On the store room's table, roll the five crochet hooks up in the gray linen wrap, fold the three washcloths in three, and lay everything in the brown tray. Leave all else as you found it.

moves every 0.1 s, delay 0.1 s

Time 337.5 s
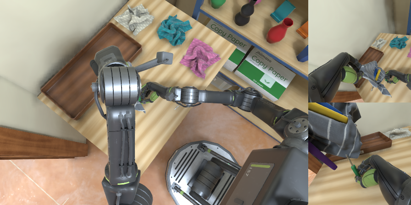C576 R487719312431561461451500587009t515536624i521559625m504560625r487554622l473557609e604716310 L478632308503600504546502411000t516456622i521443625m504446624r488448622l473446609e487629223

hold
hold
hold
hold
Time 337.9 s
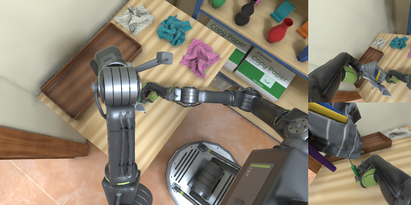C576 R487719312431561461451500587009t515536624i521559625m504560625r487554622l473557609e604716310 L478632308503600504546502411000t516456622i521443625m504446624r488448622l473446609e487629223

hold
hold
hold
hold
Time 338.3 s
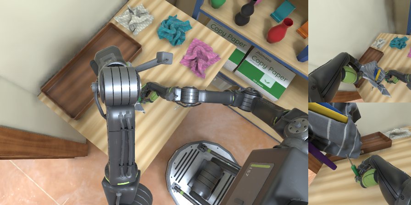C576 R487719312431561461451500587009t515536624i521559625m504560625r487554622l473557609e604716310 L478632308503600504546502411000t516456622i521443625m504446624r488448622l473446609e487629223

hold
hold
hold
hold
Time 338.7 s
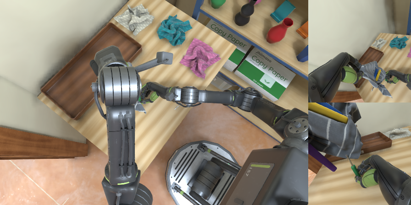C576 R487719312431561461451500587009t515536624i521559625m504560625r487554622l473557609e604716310 L478632308503600504546502411000t516456622i521443625m504446624r488448622l473446609e487629223

hold
hold
hold
hold
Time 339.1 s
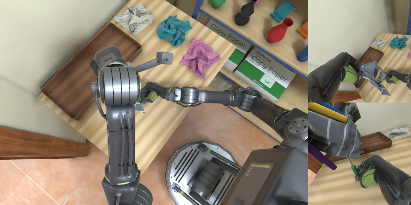C576 R487719312431561461451500587009t515536624i521559625m504560625r487554622l473557609e604716310 L478632308503600504546502411000t516456622i521443625m504446624r488448622l473446609e487629223

hold
hold
hold
hold
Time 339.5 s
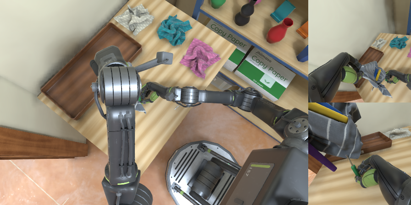C576 R487719312431561461451500587009t515536624i521559625m504560625r487554622l473557609e604716310 L478632308503600504546502411000t516456622i521443625m504446624r488448622l473446609e487629223

hold
hold
hold
hold
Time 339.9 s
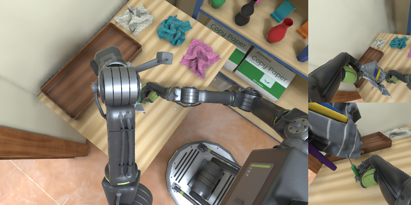C576 R487719312431561461451500587009t515536624i521559625m504560625r487554622l473557609e604716310 L478632308503600504546502411000t516456622i521443625m504446624r488448622l473446609e487629223

hold
R506495500501500498500
R512492502502499496500
R516490504503498495500
